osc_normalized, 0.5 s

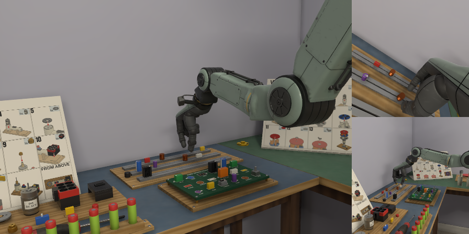R 684 -357 824, 4 -2 -100, 86 -51 5, 15, tips 19 32 149, 21 79 150, 8 52 90, -13 49 79. Base. Camera 130 513 1104, 56 -81 -18, -83 -56 -4

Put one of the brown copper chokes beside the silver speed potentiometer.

[0.059, -0.012, -0.080, 0.006, 0.002, 0.014, 0.75, 0.000, 0.000, 0.000, 0.000, 0.000, 0.000, 0.000, 0.000, 0.000, 0.000, 0.000, 0.000, 0.000, 0.000, 0.000]
